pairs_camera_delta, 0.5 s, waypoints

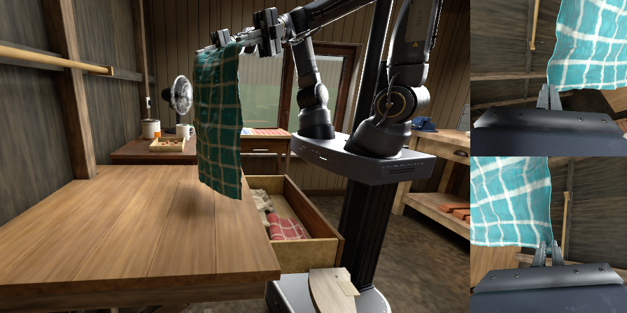R -114 -329 717, -75 47 -47, -24 -85 -47, 10. L 17 -292 556, -75 47 -47, 23 85 47, 2. Base. Camera 1156, 4 -96 -28

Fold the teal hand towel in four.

R: position x=+0 y=-1 z=+1 rotation rx=-0.1 ry=+0.1 rz=+0.1 grip=-5 | L: position x=+0 y=-1 z=+1 rotation rx=+0.0 ry=+0.0 rz=-0.1 grip=-2 | base forward=-21 left=-86 turn_left=+14.8
